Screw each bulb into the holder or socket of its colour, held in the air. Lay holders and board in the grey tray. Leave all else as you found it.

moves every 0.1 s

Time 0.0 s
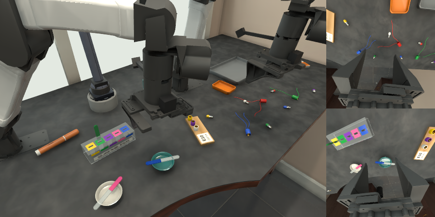C538 R491589350500600500584500555075 L574585393500600500584500555075

hold
L502502497
L505506492500501500500
L510514482499503500500
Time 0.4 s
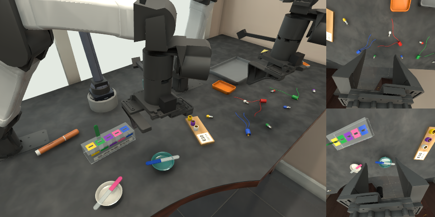C538 R491589350500600500584500555075 L575587391500600500584500554075

L515522471499504500460
L518529463499505499460
L519534458499506499470
L517538461499506500500
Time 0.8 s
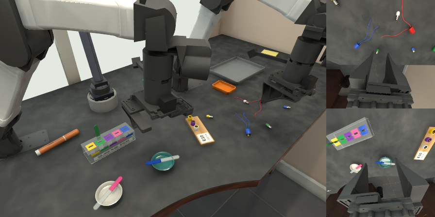C538 R491589350500600500584500555075 L582598377501600498588500548035

L513542468499505500500
L508539479
L504530490
L501519497
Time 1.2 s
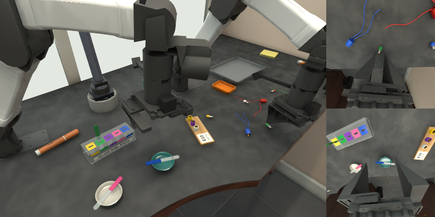C538 R491589350500600500584500555075 L585611370501600497589500545023

hold
hold
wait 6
L498500501500501500500
L497500502
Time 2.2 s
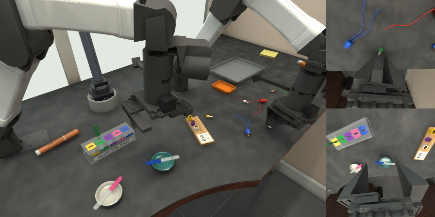C538 R491589350500600500584500555075 L585612371501600497590500545023

L498502502
L499504501
L499507500
L500509500
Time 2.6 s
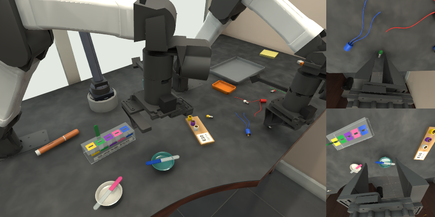C538 R491589350500600500584500555075 L584613371501600497590500544023

L500509500
L500508500
hold
hold
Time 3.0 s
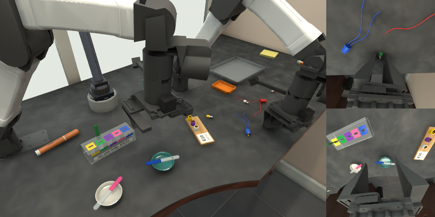C538 R491589350500600500584500555075 L584616371501600497590500544023

L500503500501501500484
hold
L500503500500500500500
hold
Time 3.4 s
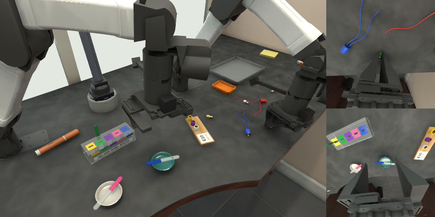C538 R491589350500600500584500555075 L584616371502600498590499544009

L499503499
L499503499500500500497
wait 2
R496497495500502498500 L499494500
R491492489500504496500 L497483499500502501500
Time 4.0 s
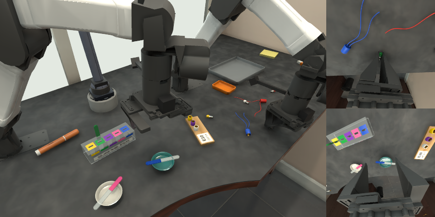C538 R490589349502600500584498554075 L584614372502600498590499544009

R484486481500507493500 L488468495500510500500
R477482475499510490500 L478461491500520500500
R470479470499513488500 L465466487500531500500
R465478467498514487500 L457477485500539500500
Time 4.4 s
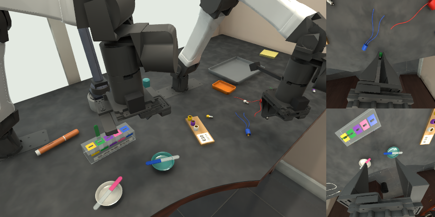C538 R481582339515599498590488542075 L574602368501600498599500516009

R463477466497514487500 L452488484500542499500
R461477467497515486500 L450494485500543499500
R461479468496515486500 L449498486500544499500
R462482471496514487500 L450500488500544499500
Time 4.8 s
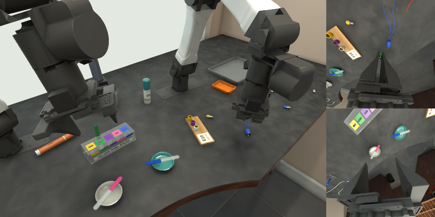C538 R467573326530595488593473525075 L555600362500600497592499461009

R470486477497511490500 L449501488500544499500
R479490484498508493500 L449501489501544499500
R489495492498504496500 L449501489501544498500
R495498497 L450501490500544498500
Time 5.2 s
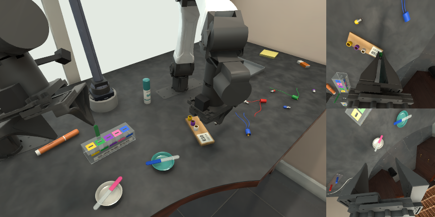C538 R459570321537591482593466517075 L536600358500600498556498417009

L449501491500544499500
L449501493500543499500
L449501493500543499500
L449502494499543499500
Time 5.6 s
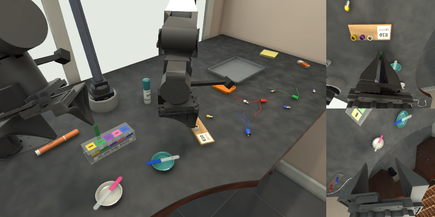C538 R459570321537591482593466517075 L516601355499600498503498400009

L449505494499544499500
L450510496500543499500
L454518497500539498500
L461526498500534498500
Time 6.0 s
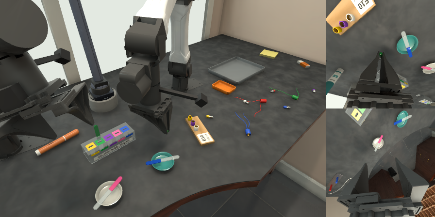C538 R459570321537591482593466517075 L498606353499600498452498412009

L475530499499522499500
L489527500
L497520500500503500500
L500513500500501500510
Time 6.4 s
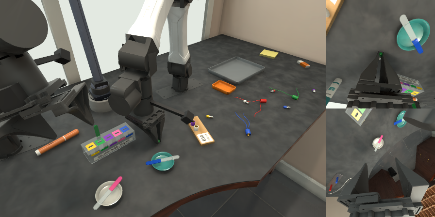C538 R459570321537591482593466517075 L493614353499600498441497420009

L500507500
hold
hold
hold
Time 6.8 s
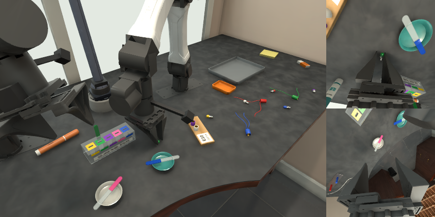C538 R459570321537591482593466517075 L494615354500600498441498420018

hold
L497496497
R501500501 L499486497499499501500
R507503504501496501500 L510472499499492502500
R515508510501492504500 L524464502499484502509
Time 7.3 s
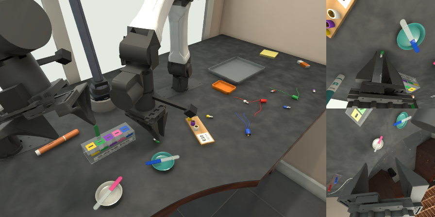C538 R461571322536592484592467520075 L496608354499600498446497416021

R527516519502485508500 L540469506499474503500
R537523528503479511500 L550478510498467503500
R542528533503475513500 L555488511498464504500
R543532537503473514460 L559494513498463504500
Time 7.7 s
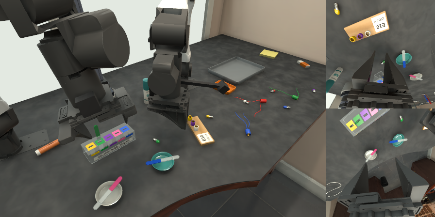C538 R475579332526596495587478544075 L515600357497600494485494401028

R541533538503473514460 L559497514498463504500
R538534538503475514460 L559499516498464504500
R535535538502476513475 L559499517498464504500
R532537537502476513500 L559500519498464503500
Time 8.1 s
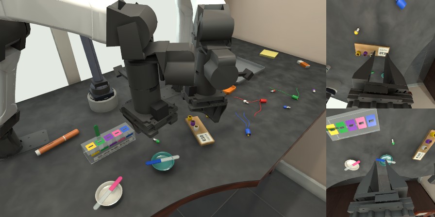C538 R490592346510599504571490569024 L538600363496599490531491405028

R527540534502478512500 L557500520498465503500
R522543530502481510500 L557500521497465503500
R513539520501488507500 L557501522497465504500
R505530510 L557501524497465504500
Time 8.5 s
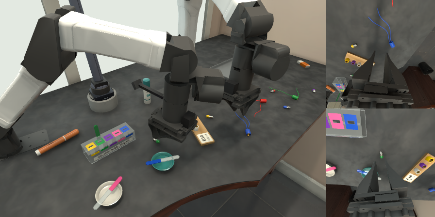C538 R497607355497600507556496583024 L560600370498599485570490429028

R501517503 L557501525497464503500
L557501527497464503500
L557501528496464503500
L556500529496465503500
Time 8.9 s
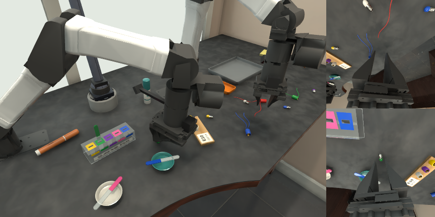C538 R497609356497600507556496583024 L582600380503598480594491468028

L554500531496465503500
L554501534496465503500
L553502535496465502500
L552503535496465502500
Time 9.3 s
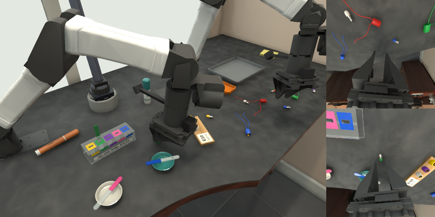C538 R497609356497600507556496583024 L602601393510597478599493513028

L551505537495464502500
L551507538495464502500
L549511539495465502500
L544515535495469501500
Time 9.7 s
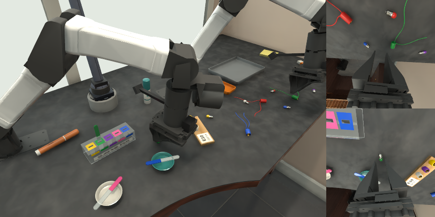C538 R497609356497600507556496583024 L621604406518596478583497556028

L529520525497479501500
L514521512498489501500
L504514504
hold
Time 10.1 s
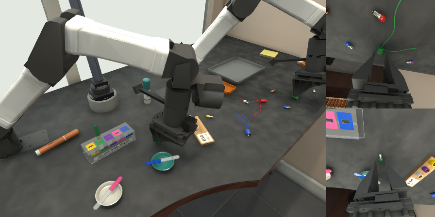C538 R497609356497600507556496583024 L627610411521596479574499567028

L500502499
hold
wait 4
R499504501500499501500 L499504500500502500500
R498507502 L499507500500503499500
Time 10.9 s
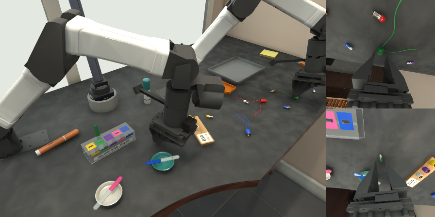C538 R497610356496600507556496583024 L627611411520596479575499566028

R498510501501499500500 L499509499500503499500
R499511500 L500510499
R500509501 L500508500500501500500
R501506501 L500507499
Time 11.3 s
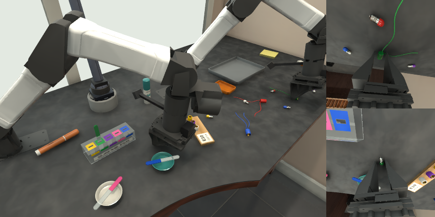C538 R497614356496600507555496583024 L626614411521596479576498565028

R501503500500500500500
R500502500500500500483 L500504499500500500472
hold
hold
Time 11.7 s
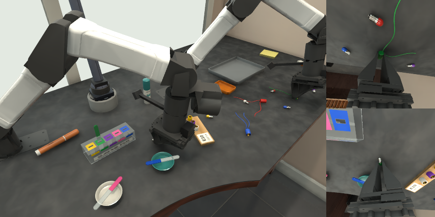C538 R497614356496600507555496583009 L627614412521596480576497565013

hold
hold
R501502500500500500497
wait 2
R501493500 L499495499
R500482500500501499500 L498484498499501501500
R499465497498505497500 L496464496499502501500
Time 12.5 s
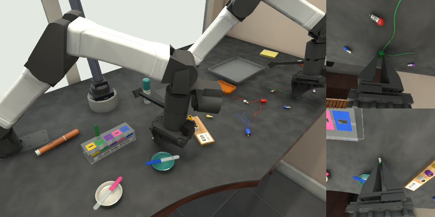C538 R497611356496600507555496583009 L626611411521596479576498565013

R497452493496511493500 L492448492498503501500
R494452488493519488500 L478444480495507502500
R491460482492527483500 L462452468493512503500
R488469478493533479500 L449465459491516505500
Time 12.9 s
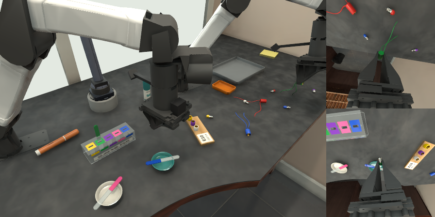C538 R495595352511599499572493569009 L619593405516595473581503558013

R486475476494536476500 L443477456490517506500
R485479476497536475500 L440487456490518506500
R484480475499536473500 L437493456491518507500
R483481475502535471500 L435497457492518508500
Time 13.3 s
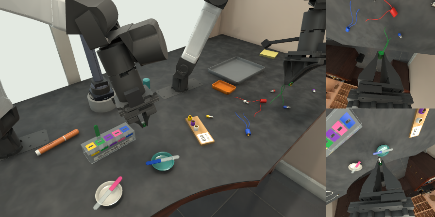C538 R489586343538591482590469531009 L597586388501591459591516537013

R483483477504534471500 L433499459492518508500
R485485483506533470500 L432500462492518509500
R489488490507531471500 L432499464493518509500
R496494500505521479500 L433499466494518510500
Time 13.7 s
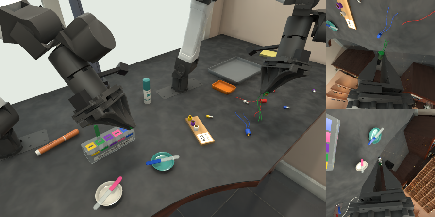C538 R484580336558574466576436491009 L571586373480586452595530513013

R503499510503510489500 L433499468495518510500
R505501511 L432499470495517510500
L432498473496517510500
L431498475497517511500
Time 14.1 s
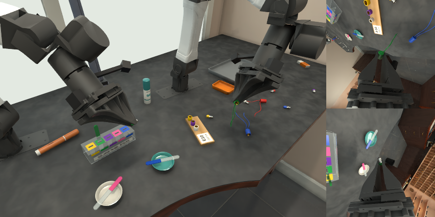C538 R485580339562569462568429483009 L546586362458578454590542489013

L432498477498517512500
L431498479499517512500
L432498481499517511500
L431498483500518512500
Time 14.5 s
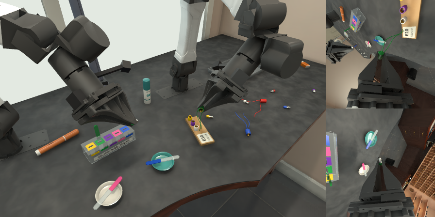C538 R485580339562569462568429483009 L520585353438570464578554469013

L431498484501518512500
L432498486502518512500
L436497488503517511500
L449497492503514509500
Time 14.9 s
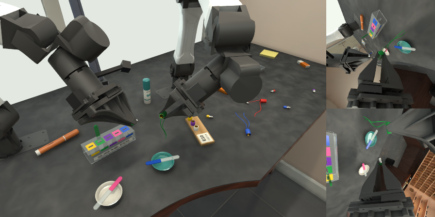C538 R485580339562569462568429483009 L495584348422559481560565454013

L465498495502509506500
L481499498501505503500
hold
hold
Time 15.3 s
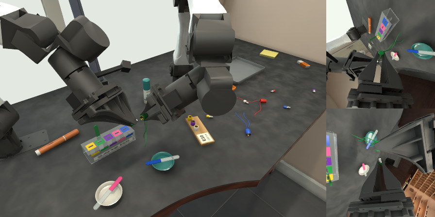C538 R485580339562569462568429483009 L486584346418556489553569450013

hold
hold
hold
hold
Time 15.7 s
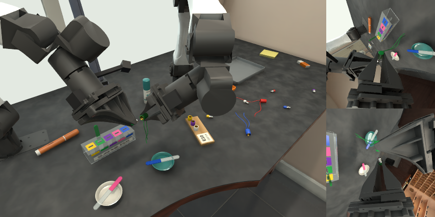C538 R485580339562569462568429483009 L486584346418556489553569450013

hold
hold
hold
hold
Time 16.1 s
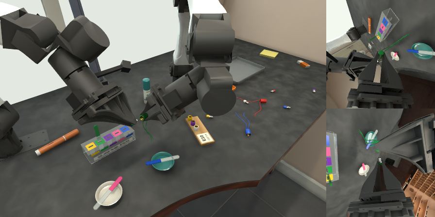C538 R485580339562569462568429483009 L486584346418556489553569450013

R503501504502500499500
R506502507504500498500
R506502507504500498500
R504501505
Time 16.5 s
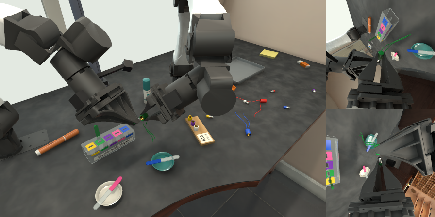C538 R486581341563569465567429481009 L486584346418556489553569450013

R503501505
R503501505
R503501506
R503501506501500501500
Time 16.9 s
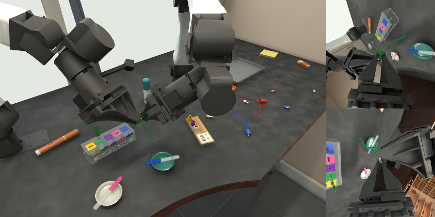C538 R487581343563569465567429480009 L486584346418556489553569450013

R503501504503501506500
R502502503506502512500
R501502502508503516500
R500502501510504519500
